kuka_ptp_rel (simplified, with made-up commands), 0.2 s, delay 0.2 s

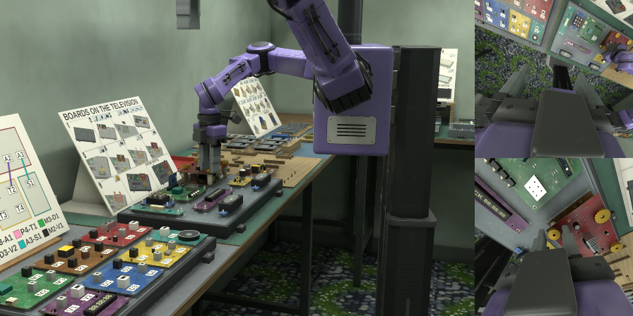R joints 98 43 71 118 -65 -90 51, 417 -119 893, 0 0 -100, 76 -65 0, 33. L joints 153 41 66 92 10 -139 103, 407 196 1287, 0 0 -100, 0 -100 0, 94. Torso joints 748. Base. Camera 133 1513 1275, 12 -97 -21, -99 -13 1

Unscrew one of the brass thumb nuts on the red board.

R: PTP_REL {A1 3.25, A2 -1.18, A3 -3.31, A4 -0.12, A5 1.05, A6 2.87, A7 24.28}
L: PTP_REL {A1 0.08, A2 -0.13, A3 -0.05, A4 -0.18, A5 0.18, A6 -0.13, A7 0.03}
SET_torso({t1 -0.8})
